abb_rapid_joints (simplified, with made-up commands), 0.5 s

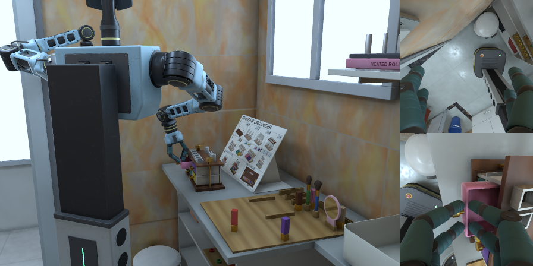R joints 65 9 -96 74 -122 85 -53, 476 -45 104, 11 -24 -97, 54 -80 26, 5, tips 18 -10 130, 19 11 131, -19 11 131, -19 -11 131. L joints 148 82 -122 122 110 -107 131, 353 336 450, 0 0 -100, 0 -100 0, 112, tips 19 66 131, 19 -66 131, -19 -66 131, -19 66 131. Torso joints 860. Base. Camera -952 -696 568, 91 35 -21, 36 -93 -1
T_ROB_R: MoveAbsJ [65.3,9.5,-95.9,73.6,-122.2,84.7,-53.4], v10, fine, tool0;
T_ROB_R: g_MoveTo 4.6;
T_ROB_R: Set_thumb [18.4,-10.2,130.1];
T_ROB_R: Set_index [18.6,10.6,130.6];
T_ROB_R: Set_middle [-18.6,11.0,131.0];
T_ROB_R: Set_ring [-18.6,-10.6,130.8];
T_ROB_L: MoveAbsJ [147.5,81.9,-121.9,122.3,110.0,-107.2,131.2], v10, fine, tool0;
T_ROB_L: g_MoveTo 111.7;
T_ROB_L: Set_thumb [18.6,66.1,131.0];
T_ROB_L: Set_index [18.6,-66.1,131.0];
T_ROB_L: Set_middle [-18.6,-66.1,131.0];
T_ROB_L: Set_ring [-18.6,66.1,131.0];
Set_torso [860.2];
Set_base [0.0,0.0,0.0];

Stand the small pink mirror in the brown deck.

T_ROB_R: MoveAbsJ [64.0,4.1,-101.3,78.0,-129.1,89.7,-41.2], v100, fine, tool0;
T_ROB_R: g_MoveTo 7.6;
T_ROB_R: Set_thumb [18.4,-12.2,130.8];
T_ROB_R: Set_index [18.6,11.7,130.6];
T_ROB_R: Set_middle [-18.6,11.2,131.0];
T_ROB_R: Set_ring [-18.6,-11.4,130.8];
T_ROB_L: MoveAbsJ [147.5,81.8,-121.9,122.3,110.0,-107.2,131.2], v10, fine, tool0;
